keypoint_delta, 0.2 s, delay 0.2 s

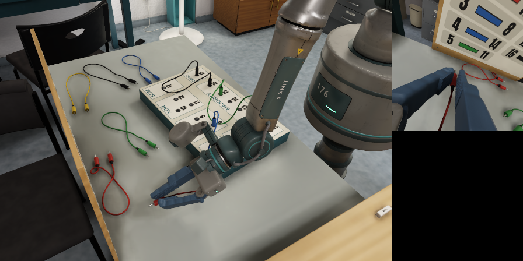R -69 582 379, -82 50 -29, -42 -16 89, 10. Base. Camera 1402, 2 70 72, 100 -3 0

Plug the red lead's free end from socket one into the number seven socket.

R500487499495498510503501493 B500500500
